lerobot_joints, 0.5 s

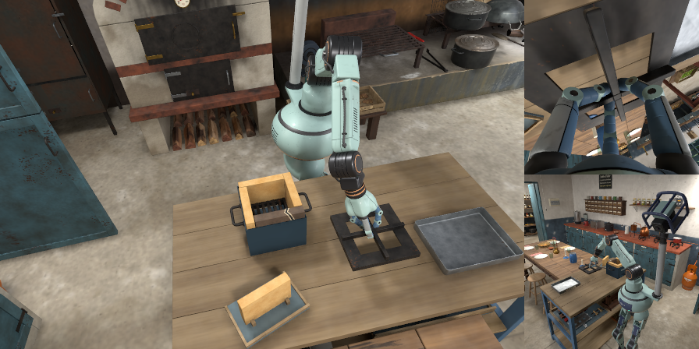R joints 102 51 78 38 45 -83, -60 -666 136, 30 -28 -91, 65 -64 41, 14, tips 0 -9 145, 16 6 147, -17 5 147. Torso joints 307. Base. Camera -434 -1235 1006, 7 72 -69, 98 -18 -8
{"j1.pos": 101.8, "j2.pos": 50.7, "j3.pos": 78.4, "j4.pos": 38.1, "j5.pos": 44.8, "j6.pos": -82.8, "grip.pos": 10, "thumb_x.pos": 0.0, "thumb_y.pos": -9.3, "thumb_z.pos": 145.0, "index_x.pos": 16.2, "index_y.pos": 5.5, "index_z.pos": 146.6, "middle_x.pos": -17.0, "middle_y.pos": 5.2, "middle_z.pos": 146.6, "t1.pos": 306.6, "forward.pos": 0.0, "left.pos": 0.0, "turn_left.pos": 0.0}

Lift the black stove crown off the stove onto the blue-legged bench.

{"j1.pos": 100.7, "j2.pos": 59.2, "j3.pos": 78.1, "j4.pos": 45.1, "j5.pos": 37.8, "j6.pos": -90.7, "grip.pos": 14, "thumb_x.pos": 0.0, "thumb_y.pos": 14.4, "thumb_z.pos": 129.2, "index_x.pos": -17.7, "index_y.pos": -10.7, "index_z.pos": 120.6, "middle_x.pos": 17.3, "middle_y.pos": -9.5, "middle_z.pos": 120.6, "t1.pos": 306.8, "forward.pos": -0.1, "left.pos": 0.0, "turn_left.pos": 0.0}
